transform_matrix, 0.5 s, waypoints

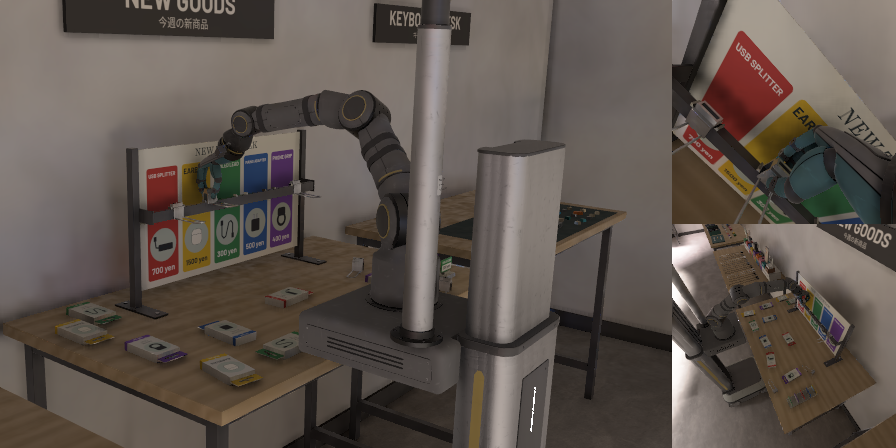R 659 -76 254, 6 0 -100, 100 -4 6, 13, tips 13 26 104, 18 51 105, 3 52 105. Base. Camera -682 1275 622, 57 -79 -22, -81 -59 3
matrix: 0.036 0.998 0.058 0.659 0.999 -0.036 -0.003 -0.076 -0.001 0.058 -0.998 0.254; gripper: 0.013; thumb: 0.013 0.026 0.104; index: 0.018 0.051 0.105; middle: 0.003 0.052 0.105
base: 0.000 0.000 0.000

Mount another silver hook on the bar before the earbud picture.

matrix: 0.035 0.998 0.058 0.659 0.999 -0.035 -0.003 -0.076 -0.001 0.058 -0.998 0.234; gripper: 0.000; thumb: 0.015 0.039 0.100; index: 0.018 0.043 0.103; middle: 0.004 0.048 0.103
